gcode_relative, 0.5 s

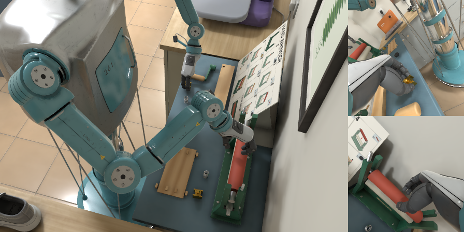R 524 -78 213, -1 0 -100, 100 8 -1, 34, tips 15 22 124, 21 71 125, 4 72 125. L 270 294 25, 0 -3 -100, -11 99 -3, 20, tips 15 -29 124, 21 -63 125, 4 -64 125. Base. Camera 506 -688 1145, -17 57 -80, 96 29 0

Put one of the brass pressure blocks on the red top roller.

T1 G91 G1 X-30.3 Y-23.6 Z7.9 A0.4 B-4.9 C25.8 S35.0
T2 G91 G1 X43.9 Y-35.7 Z83.0 A-1.1 B-1.0 C1.3 S4.9
